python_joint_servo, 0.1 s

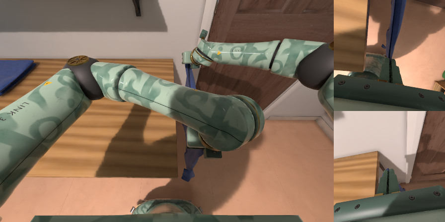R joints 108 20 -111 70 -145 47 62, 788 -118 854, 78 11 -62, 10 -99 -4, 2. L joints 100 -8 -89 112 112 -115 -27, 339 -115 846, 16 -10 -98, -7 -99 8, 3. Torso joints 188. Base. Head 0 54. Camera 210 -2 1210, 58 0 -81, 0 -100 0
right.servo_j([1.886, 0.355, -1.931, 1.228, -2.533, 0.822, 1.089])
right.gripper.move(0.002)
left.servo_j([1.744, -0.133, -1.555, 1.958, 1.956, -1.998, -0.472])
left.gripper.move(0.003)
torso.move(0.188)
base.move(0.000, 0.000, 0.000)
head.move(-0.001, 0.948)

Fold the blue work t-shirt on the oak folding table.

right.servo_j([1.886, 0.353, -1.931, 1.227, -2.537, 0.825, 1.092])
right.gripper.move(0.000)
left.servo_j([1.744, -0.131, -1.554, 1.961, 1.955, -1.998, -0.471])
left.gripper.move(0.002)
base.move(0.000, 0.021, -0.001)
head.move(-0.001, 0.946)
